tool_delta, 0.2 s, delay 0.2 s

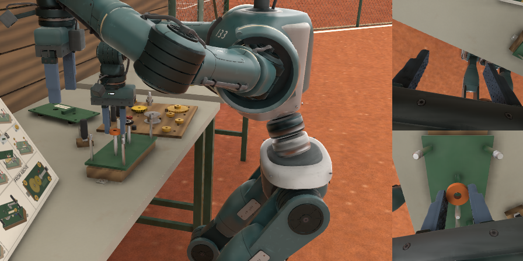R -211 443 1175, 0 100 1, -100 0 4, 31. L -247 242 848, 0 100 0, 6 0 100, 80. Base. Camera 559, 1 35 94, 100 -2 0

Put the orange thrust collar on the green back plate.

R500500510500500500491 B500500500
